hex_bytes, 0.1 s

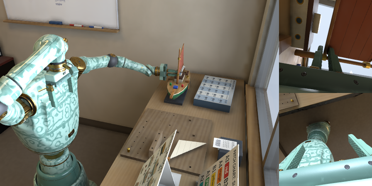R -310 522 878, 0 100 0, -33 0 -94, 110. L 257 789 1634, 96 0 -27, 0 -100 0, 15. Base. Camera 1800, 0 50 87, 100 1 0

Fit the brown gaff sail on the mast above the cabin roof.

8008008008008008000008008007AA800800800DD9800800800
